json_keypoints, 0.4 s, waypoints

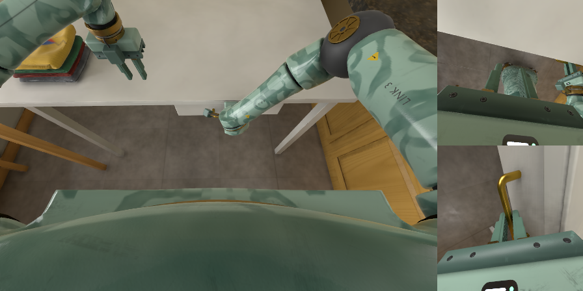R 506 -43 700, 56 1 -83, 83 2 56, 12. L 512 244 920, 0 0 -100, 2 -100 0, 32. Base. Head 0 69. Camera 143 1 1292, 36 0 -93, 0 -100 0
{"right": {"points": [437.9, -44.3, 799.2, 492.4, -43.3, 691.2, 518.7, -42.6, 709.1]}, "left": {"points": [511.6, 244.2, 1040.4, 512.6, 217.8, 920.5, 511.6, 270.1, 920.4]}, "base": [0.0, 0.0, 0.000], "head": [0.002, 1.200]}

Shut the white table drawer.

{"right": {"points": [447.3, -46.4, 798.0, 507.7, -45.9, 693.9, 524.1, -45.6, 705.3]}, "left": {"points": [512.4, 243.7, 1040.2, 513.3, 217.3, 920.3, 512.3, 269.6, 920.1]}, "base": [-0.1, 0.0, 0.000]}
